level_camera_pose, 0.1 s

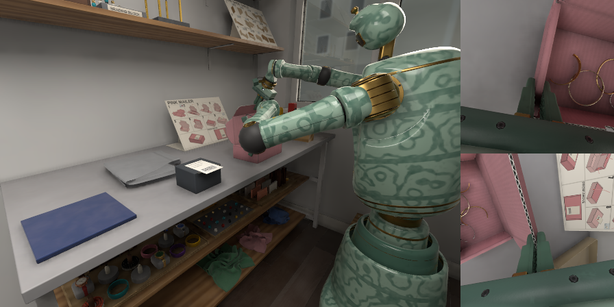R 125 106 1127, -41 83 38, -63 -56 54, 2. L 94 292 939, -28 93 25, 66 0 75, 9. Base. Camera 338, -1 30 95, 100 2 0
R531526532459583538437444554002 L523573485472593525566500575009 B500500500

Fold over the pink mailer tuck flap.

R530529533446567550448426543000 L523573485472593525566499575000
